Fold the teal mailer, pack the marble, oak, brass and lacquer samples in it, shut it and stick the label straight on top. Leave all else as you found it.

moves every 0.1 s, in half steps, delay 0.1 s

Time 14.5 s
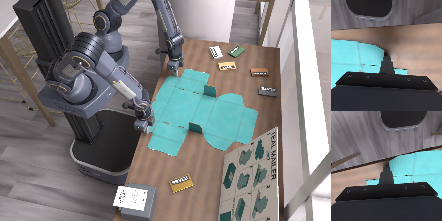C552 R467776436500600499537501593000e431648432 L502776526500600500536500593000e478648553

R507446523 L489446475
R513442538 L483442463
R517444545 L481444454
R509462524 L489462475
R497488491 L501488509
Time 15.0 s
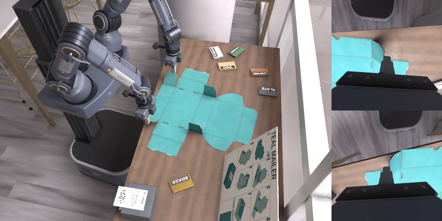C552 R469762443500600499536501593000e424641435 L500762520500600500536499593000e470641555

R485528462 L515528538
R479560453 L518560548e541534509
R486574470 L511574531e549542491
R494566492 L501566509e541538475
R501530509 L494530492e518518476
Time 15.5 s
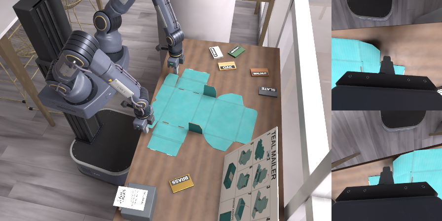C552 R467774435500600500536500593000e427645431 L503774527500600500537501593000e476646557

R505492518 L491492482e495496490
R507462523 L488462477e479480500
R509448526 L487448475e471474505
R513444538 L484446463e468474500
R516454547 L479454453e475480492
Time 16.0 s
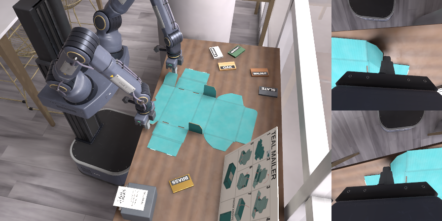C552 R469769440501600500537500593000e428644433 L501769522500600500537500593000e474644554

R522466557503500499500 L476464444497500501500
R524478562507500498500 L476478438493500502500
R524496562512500495500 L475496440488500505500
R522510557516500495500 L477510442484500505500
R519524552517500493500 L479524449483500507500
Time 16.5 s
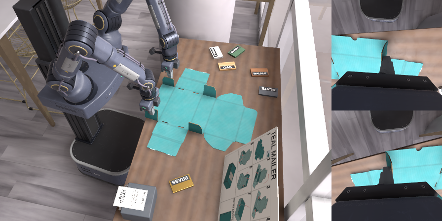C552 R474763454502600504536495593000e427642438 L495763508499600495537505593000e471642551

R516534547514500494500 L479534453486500506500
R512540535509500497500 L484540465491500503500
R509542526 L487542475
R504534514 L492532487
R500520506 L496520494
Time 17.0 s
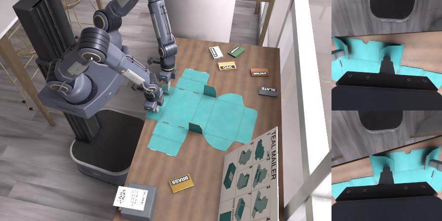C552 R478772464506599514536484592000e436648438 L491772498495599485536516592000e477648545

R499508504 L498510499
hold
hold
R486478470493500502500 L511478531507500498500
R472454436486500504500 L525454565514500494500
